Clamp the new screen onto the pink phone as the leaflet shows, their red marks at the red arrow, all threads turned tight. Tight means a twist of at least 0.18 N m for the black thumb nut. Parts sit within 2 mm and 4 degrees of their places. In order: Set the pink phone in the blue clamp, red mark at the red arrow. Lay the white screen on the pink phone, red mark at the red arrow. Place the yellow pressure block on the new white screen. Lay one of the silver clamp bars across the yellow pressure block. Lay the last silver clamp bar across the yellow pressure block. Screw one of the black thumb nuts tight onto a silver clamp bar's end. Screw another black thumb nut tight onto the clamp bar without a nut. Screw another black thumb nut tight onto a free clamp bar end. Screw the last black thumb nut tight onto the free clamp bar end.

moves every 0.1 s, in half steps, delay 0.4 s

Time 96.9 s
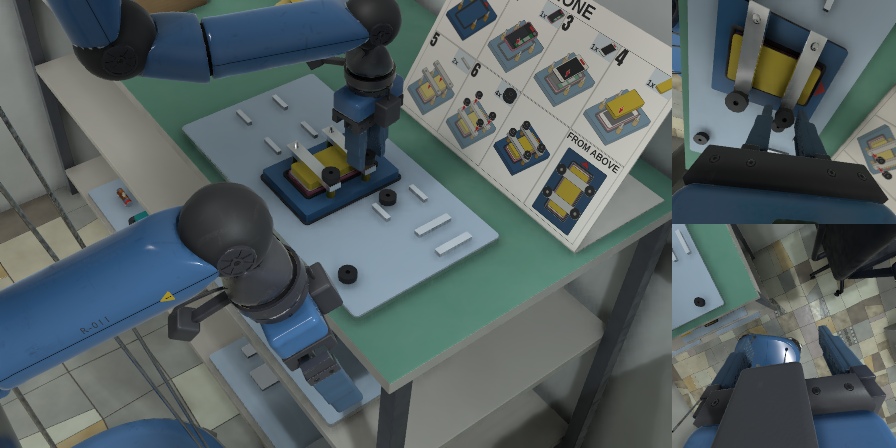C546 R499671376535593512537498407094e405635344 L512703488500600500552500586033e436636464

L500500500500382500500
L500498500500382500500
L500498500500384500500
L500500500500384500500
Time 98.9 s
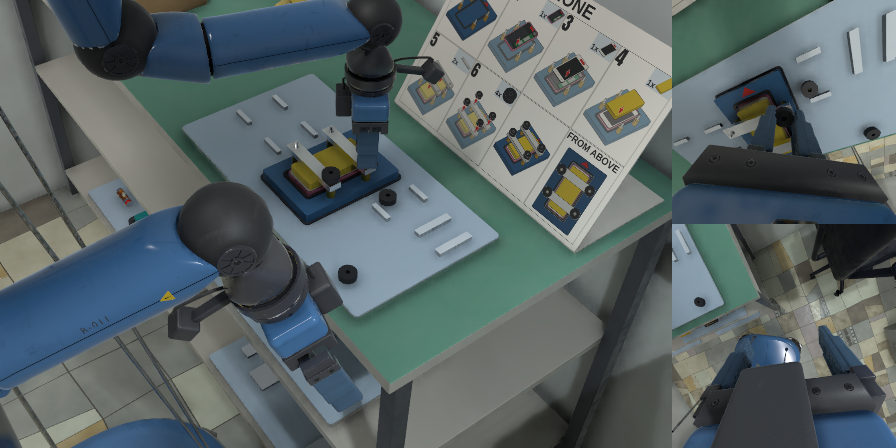C546 R499671376535593512537498407094e405635344 L512703488500600500485500401025e436636464

L499500499500616500500
L499500499499616501500
L499500499499616501500
L499500499500616500500
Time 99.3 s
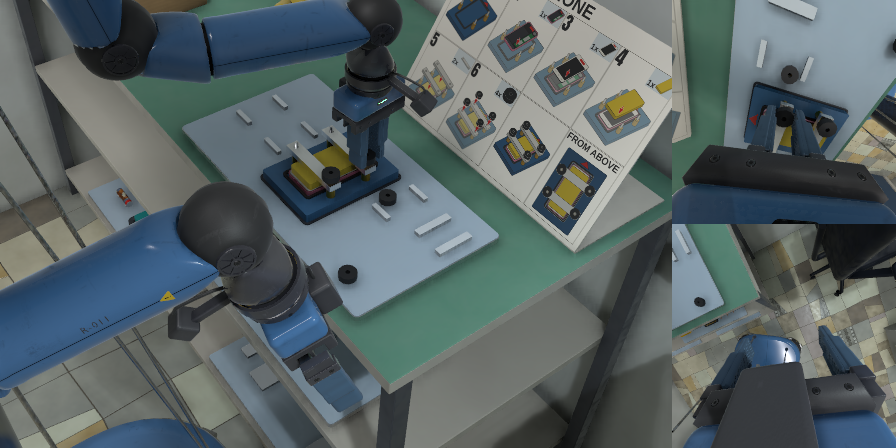C546 R499671376535593512537498407094e405635344 L512703488500600500413500450025e435636464

L499500499500616500500
L499500499500618500500
L499500499500618500500
L499500499500616500500
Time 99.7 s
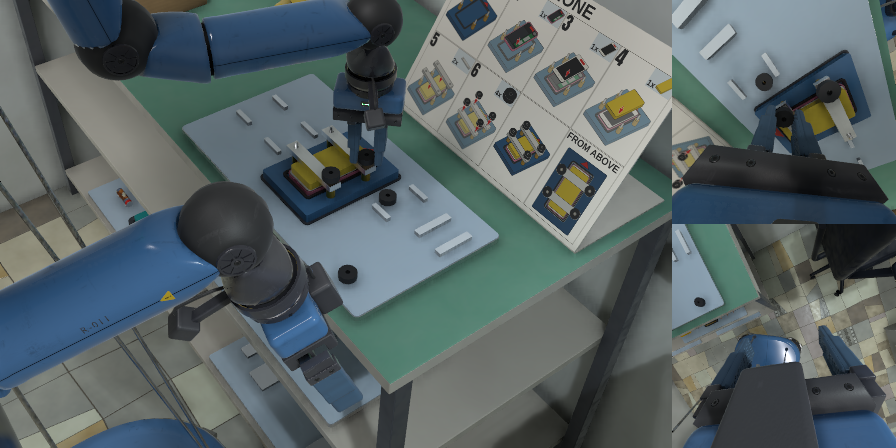C546 R499671376535593512537498407094e405635344 L512703488500600500407500536025e436636464

L497500500500616500500
L497500500499616501500
L497500500499616501500
L499500499500616500500
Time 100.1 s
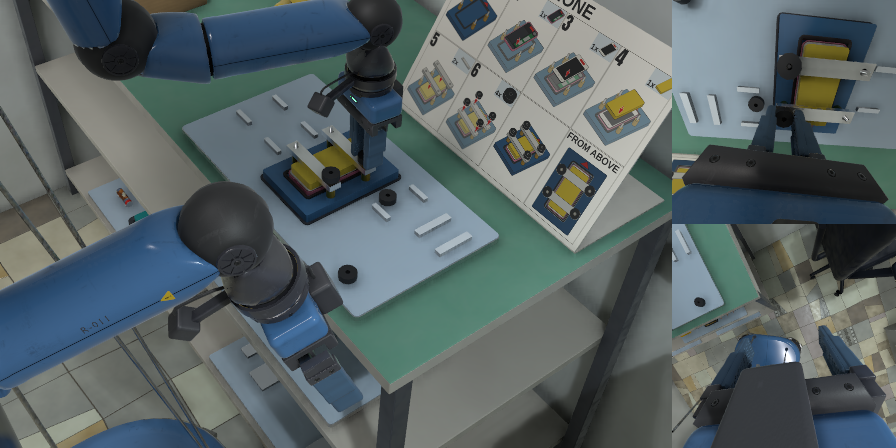C546 R499671376535593512537498407094e405635344 L512703488500600500460500592024e435636464

L499500499500616500500
L497500500500618500500
L497500500499616501500
L497500500499616501500
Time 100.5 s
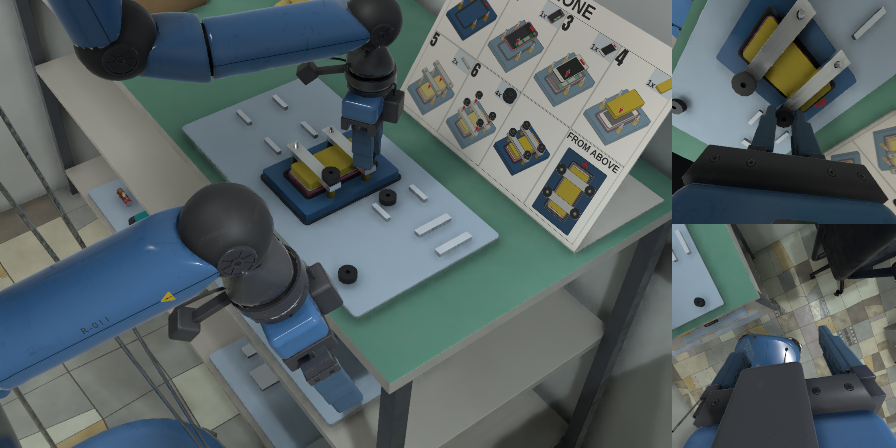C546 R499671376535593512537498407094e405635344 L512703488500600500555500583024e435636464

L499500499500616500500
L499500499500616500500
L497500500500616500500
L497500500500610500510
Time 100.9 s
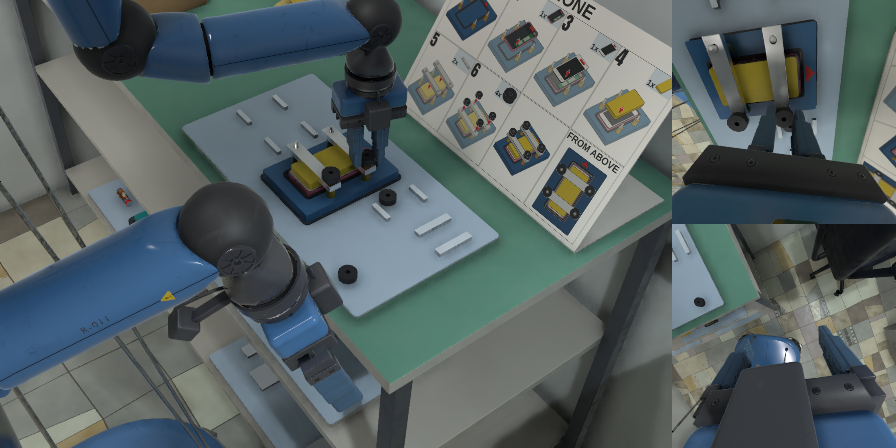C546 R499671376535593512537498407094e405635344 L512703488500600500600500509024e435636464

L499500499500570500509
L499500499500520500500
L499500499500458500500
L501498501500408500500
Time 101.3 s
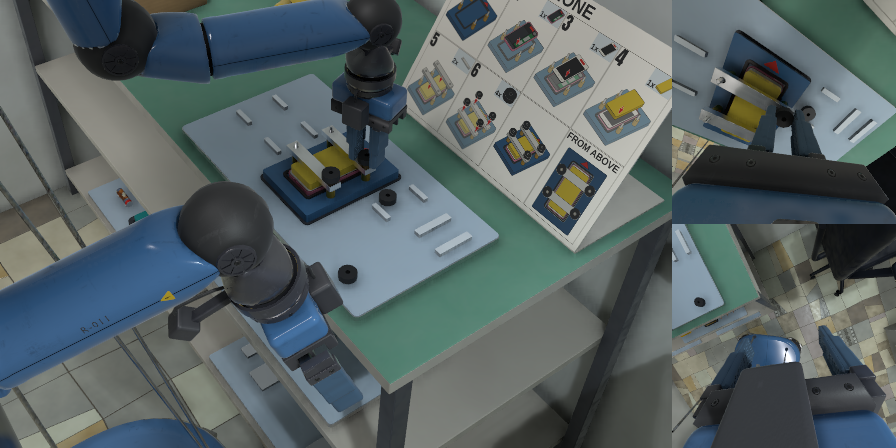C546 R499671376535593512537498407094e405635344 L512703488500600500570500429024e435636464

L501498501500386500500
L500498500500382500500
L500500500500384500500
L500500500500384500500
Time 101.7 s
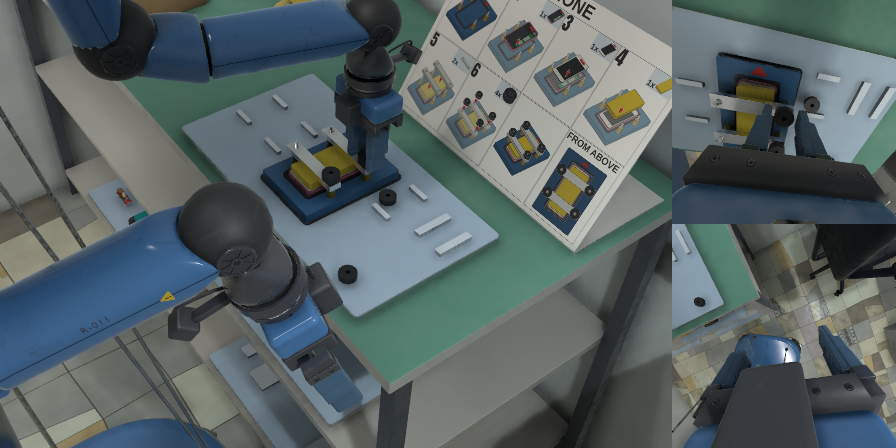C546 R499671376535593512537498407094e405635344 L511703488500600500573500431033e435636464

L500498500500384500500
L500498500500384500500
L500500500500384500500
L500500500500384500500
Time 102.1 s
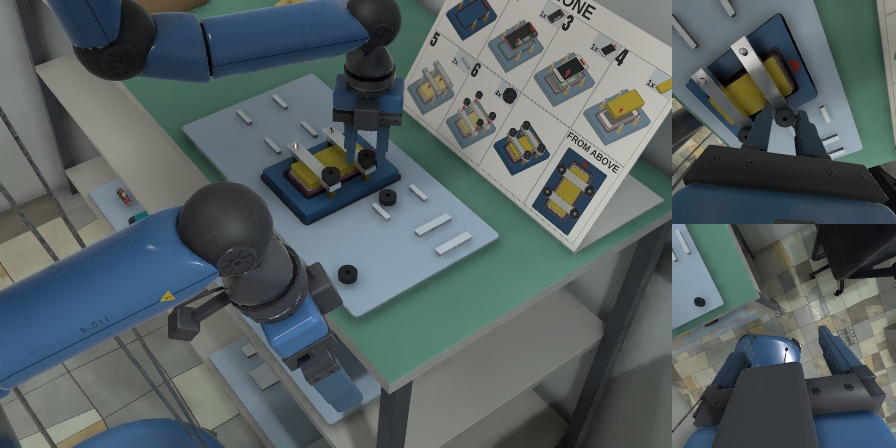C546 R499671376535593512537498407094e405635344 L511703488500600500599500513033e435636464

L500500500500384500500
L500500500500382500500
L500500500499384501500
L500498500500384500500
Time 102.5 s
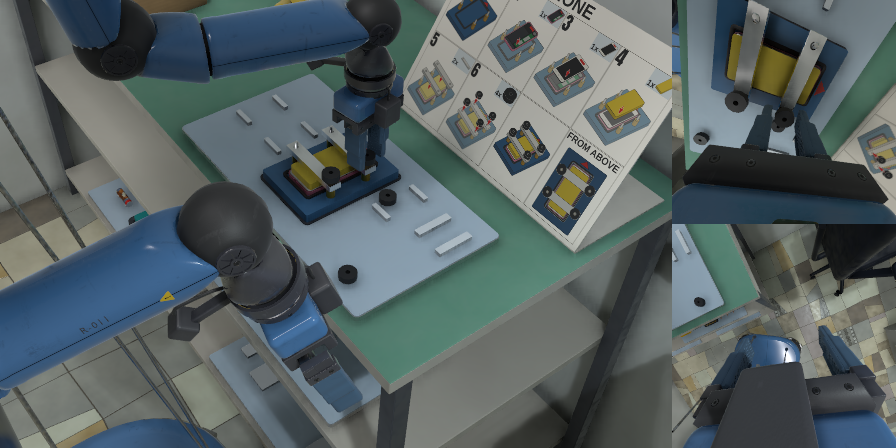C546 R499671376535593512537498407094e405635344 L511703488500600500552500585033e435636464

L500498500500382500500
L500500500500384500500
L500500500500384500500
L500500500500384500500
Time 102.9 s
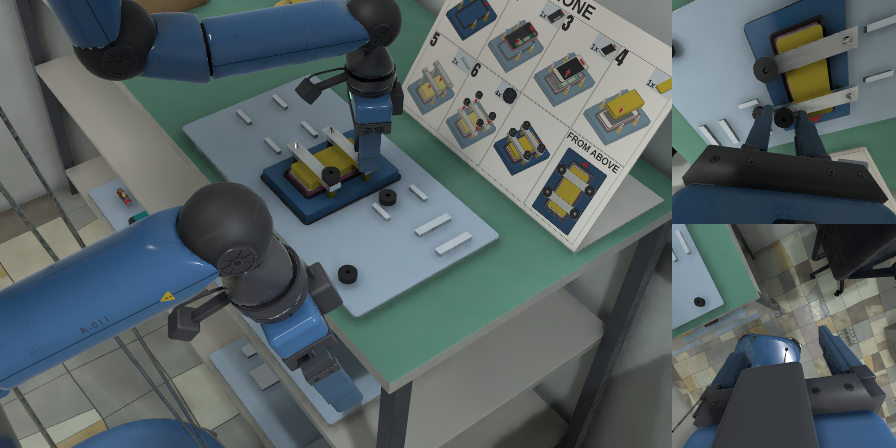C546 R499671376535593512537498407094e405635344 L512703488500600500466500594033e436636464

L500500500500384500500
L500500500500384500500
L499500499500384500500
L500500500500384500500
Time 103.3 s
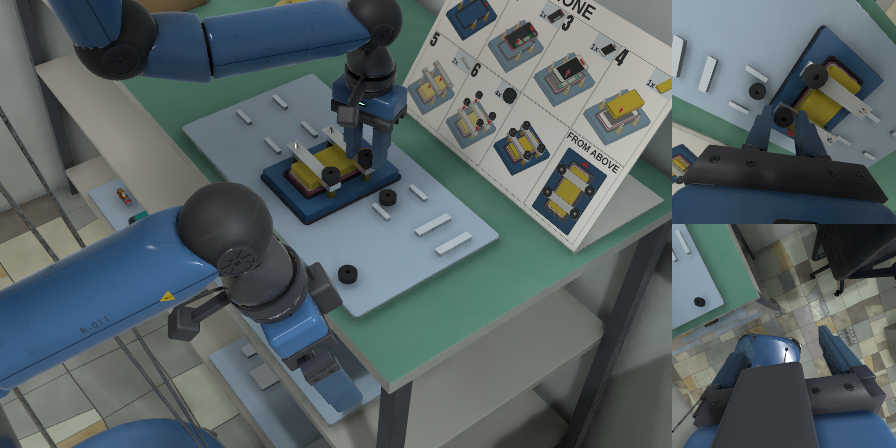C546 R499671376535593512537498407094e405635344 L512703488500600500405500532033e436636464

L500498500500384500500
L500498500500392500500
L499500501500432500500
hold
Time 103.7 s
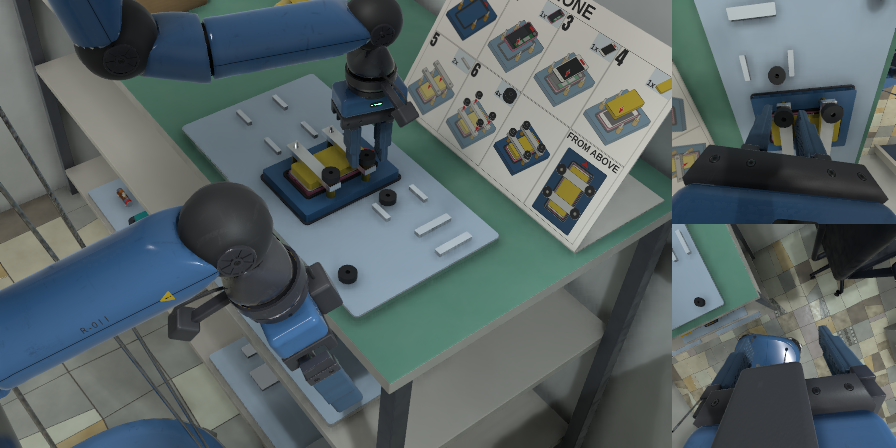C546 R499671376535593512537498407094e405635344 L512703488500600500416500446033e436636464

hold
hold
L499500499500504500488
L499500499500514500500
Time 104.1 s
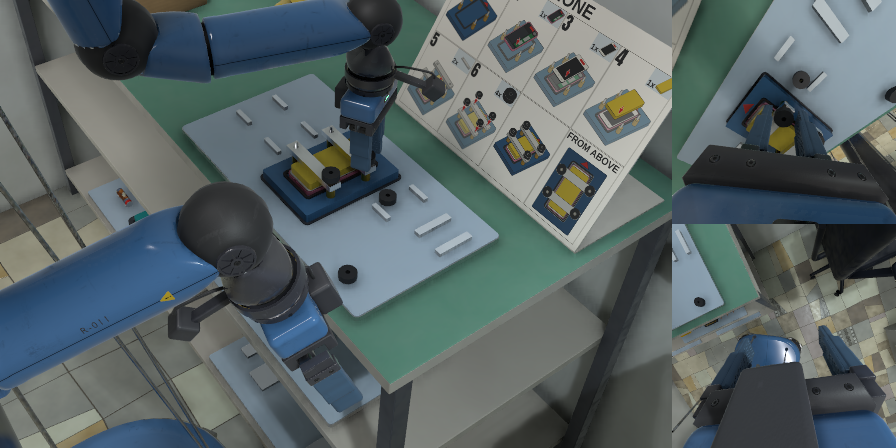C546 R499671376535593512537498407094e405635344 L512703488500600500464500407033e436636464

L501498499500554500500
L500498500500596500500
L500500500500614500500
L499500499500616500500
